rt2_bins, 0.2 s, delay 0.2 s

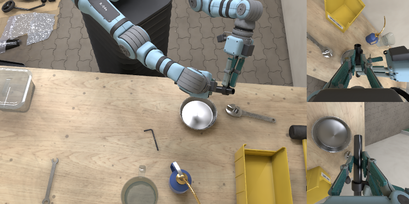R 567 -52 192, 2 54 -84, -56 71 44, 23. L 601 -11 247, 39 -56 -73, -22 -83 52, 13. Camera 774 -507 1081, -30 27 -91, 65 76 1

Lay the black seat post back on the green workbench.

0 128 128 128 128 128 128 252 128 128 128 128 127 128 159
